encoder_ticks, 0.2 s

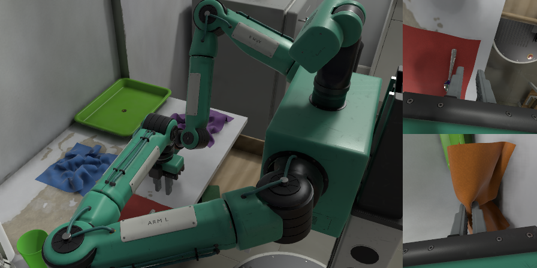R joints 109 9 -147 119 -164 81 56, 613 -96 823, 93 -2 -37, -37 0 -93, 8. L joints 83 39 -85 128 86 -94 -1, 423 116 872, 0 0 -100, -100 0 0, 22. Torso joints 537. Base. Camera 13 797 1692, 31 -72 -62, -91 -40 1
3284,2145,380,3399,183,2970,2688,8,2989,2487,1083,3506,3023,976,2036,22,537,0,0,2048

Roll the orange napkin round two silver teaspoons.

3279,2142,379,3396,183,2971,2690,8,2987,2487,1081,3506,3020,977,2036,22,539,0,0,2048
